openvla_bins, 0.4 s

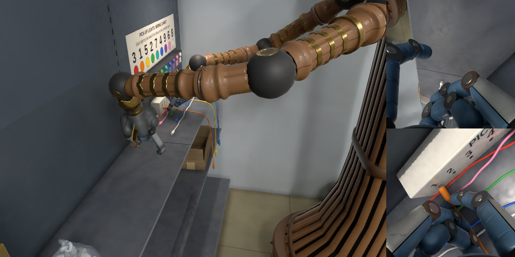R -121 -113 1492, -50 69 53, 84 53 10, 0, tips 0 28 137, 10 2 178, 0 -24 92, -11 2 179. L -160 51 1040, 14 61 78, -68 63 -37, 0, tips 0 -29 136, 55 0 179, 0 22 87, -55 0 179. Base. Camera 1641, -5 -88 -48

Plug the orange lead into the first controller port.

120 126 130 128 128 128 0 128 128 128 128 128 128 128 128 128 128 128 128 128 128 128 128 128 128 0 128 128 128 128 128 128 128 128 128 128 128 128 128 128 128
